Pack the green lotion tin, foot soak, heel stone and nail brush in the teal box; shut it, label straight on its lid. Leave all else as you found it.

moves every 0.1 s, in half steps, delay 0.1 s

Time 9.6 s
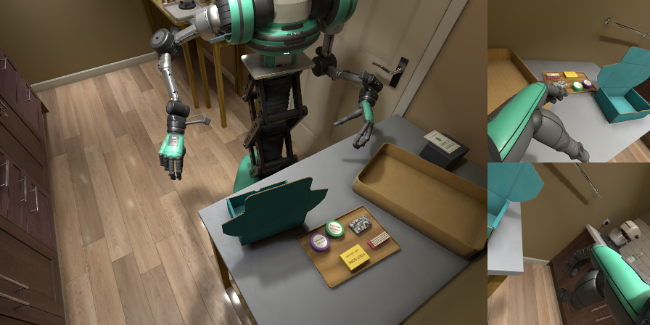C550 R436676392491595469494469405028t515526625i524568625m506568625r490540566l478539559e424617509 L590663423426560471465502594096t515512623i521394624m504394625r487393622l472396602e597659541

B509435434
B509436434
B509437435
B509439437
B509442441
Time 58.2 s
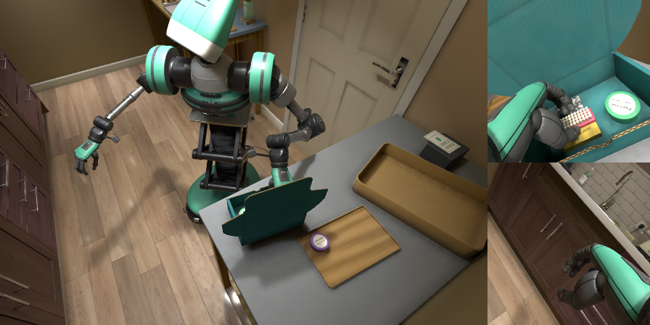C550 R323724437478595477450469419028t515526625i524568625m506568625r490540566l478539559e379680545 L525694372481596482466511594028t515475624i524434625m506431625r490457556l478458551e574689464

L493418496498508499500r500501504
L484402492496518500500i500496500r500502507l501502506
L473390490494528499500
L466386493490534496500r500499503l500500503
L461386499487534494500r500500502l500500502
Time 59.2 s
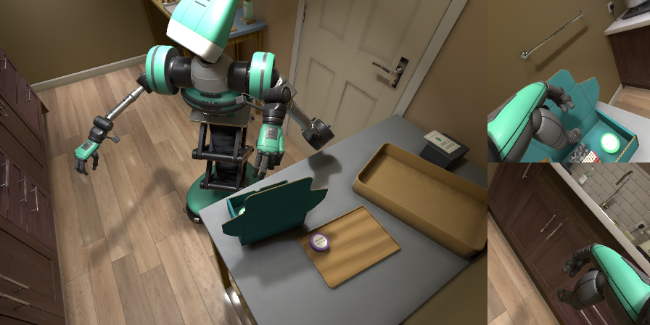C550 R323724437478595477450469419028t515526625i524568625m506568625r490540566l478539559e379680545 L509644372481595474507528596037t515479624i524427625m506427626r490460566l479461559e572672433

L453402518486520492500e498410454
L461416514489518495500e490430463
L473440509492514498500
L486468503496508500500
L496488500
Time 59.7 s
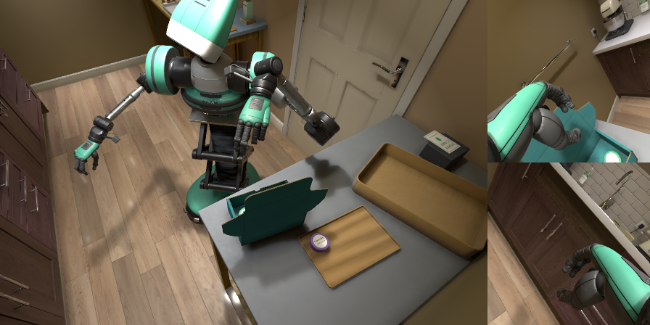C550 R323724437478595477450469419028t515526625i524568625m506568625r490540566l478539559e379680545 L499624376483593468523536590037t515479624i524427625m506427626r490460566l479461559e569653421

hold
hold
hold
R500504500 L500506500
R500518500e510526495 L499520497e497522493
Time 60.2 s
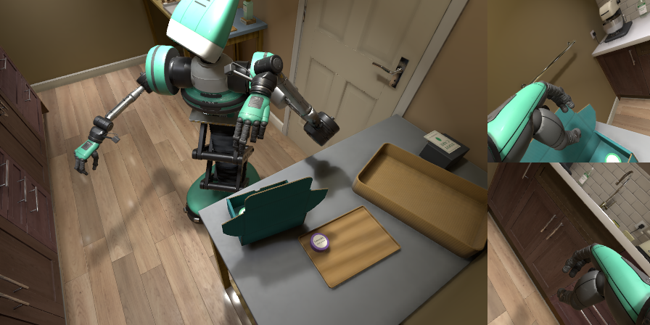C550 R323724437478595477450469419028t515526625i524568625m506568625r490540566l478539559e379680545 L499624375482593467524536590037t515479624i524427625m506427626r490460566l479461559e569653421

R500538500e517548492 L500540496503500499500e493542484
R501556503503500499500e518562490 L499558494e493560481
R498556499e515558491 L499556494e496560483
R500552500e514554492 L498550499e496556483
R500544500e511548493 L501544503e495550481
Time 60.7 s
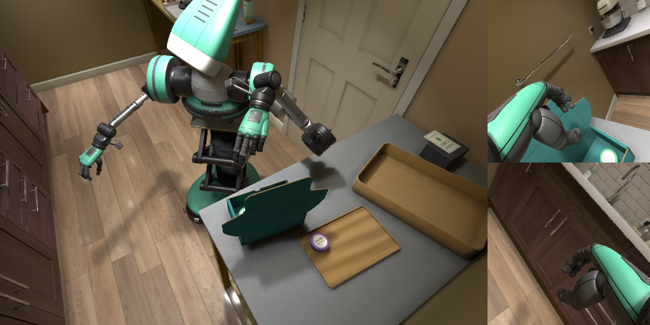C550 R323736437478595478450470418028t515526625i524568625m506568625r490540566l478539559e383690543 L499636374482593468524535591037t515479624i524427625m506427626r490460566l479461559e568663418

R502540501e510546495 L501540503e495546481
R500538500e510546495 L501538503e495546478
R500530500e509544496 L501528503e491538473
R499514497497500501500e508534498 L501512506497500501500e491524473
Re506518499 L501498506e495506485
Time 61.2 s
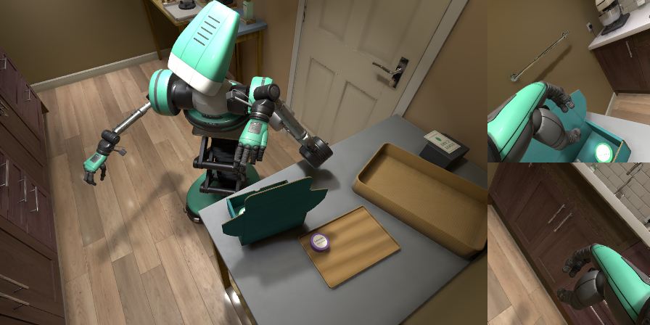C550 R323745437478595478450470419028t515526625i524568625m506568625r490540566l478539559e386702542 L499645375482593468524535590037t515479624i524427625m506427626r490460566l479461559e567675413

R500496500
hold
hold
hold
B500500502
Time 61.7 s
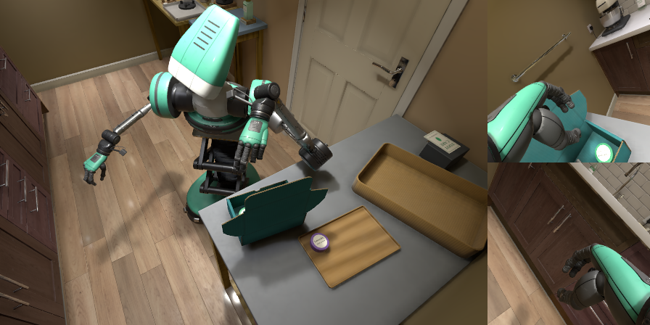C550 R323745437478595477451469419028t515526625i524568625m506568625r490540566l478539559e386704542 L499645376482593467524537590037t515479624i524427625m506427626r490460566l479461559e566676411

B498500510
B494500523
B489499539
B485499553
B482499565
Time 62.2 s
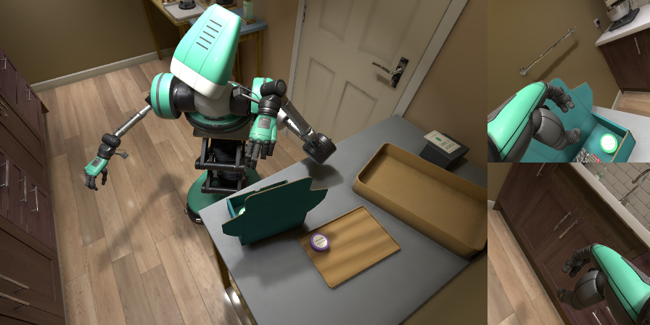C550 R329745428480595476457469415028t515526625i524568625m506568625r490540566l478539559e384704539 L509645380485593466517536592037t515479624i524427625m506427626r490460566l479461559e571676419

B481499573
B480498578
B479498579
B479498576
B481498570
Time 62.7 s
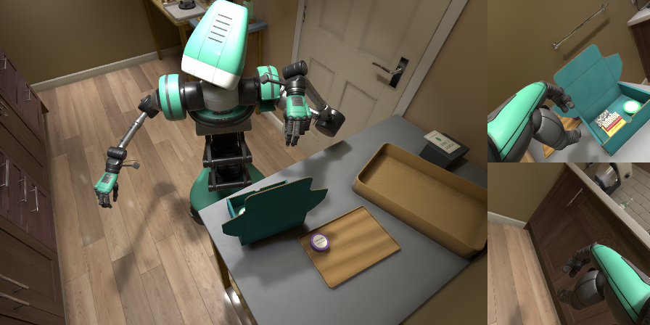C550 R353745404486595471480469407028t515526625i524568625m506568625r490540566l478539559e378704525 L539645404494593463493536593037t515479624i524427625m506427626r490460566l479461559e589676456

B484498562
B487499550
B491500536
B495500520
hold
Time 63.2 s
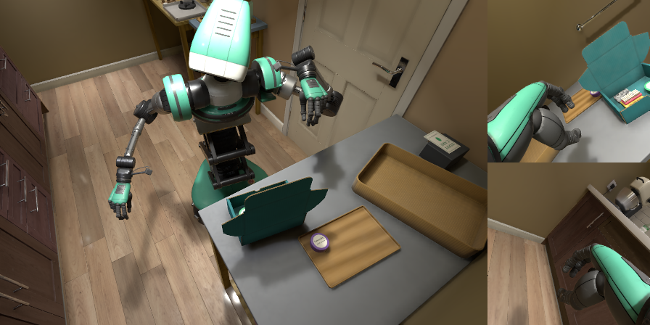C550 R373745391492595469497469405028t515526625i524568625m506568625r490540566l478539559e375704514 L556645425501593462476537590037t515479624i524427625m506427626r490460566l479461559e596676487

hold
hold
hold
hold
hold
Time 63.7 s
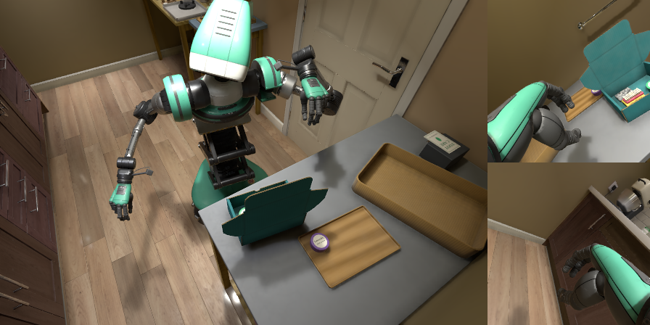C550 R373745390492595469497469405028t515526625i524568625m506568625r490540566l478539559e375704513 L556645425501593463476537590037t515479624i524427625m506427626r490460566l479461559e596676489

hold
R518492497501498498500 L506510483499504502500t500503500i500497500m500498500e506502518
R540480496 L514520462498508503500t500507500i500493500m500494500e510508530
R568466493500494496500 L527534437497512505500e506522532
R588460491500492493500 L536544419497514505500
R599452488501490491500 L543550407496514507500
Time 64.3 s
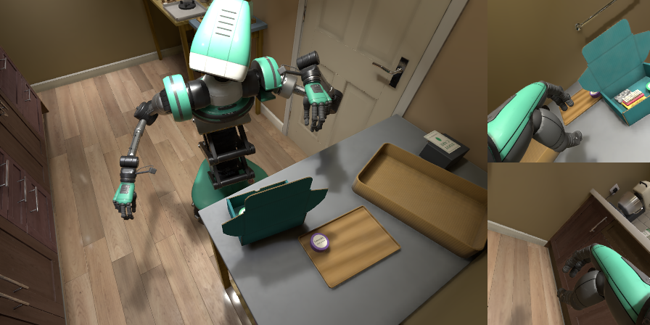C550 R380741390494595469499469405028t515526625i524568625m506568625r490540566l478539559e376706512 L558648418497592462479537591048t515484624i524422625m507422626r490460566l479461559e598678493

R600450486502488489500 L545552401496514507500e479548485
R601446485503486488500 L542550397496514507500
R600446482502486485500 L537548394496514507500
R599444484502486485500 L532544391497514505500
R599444484502484485500 L528540390497514505500
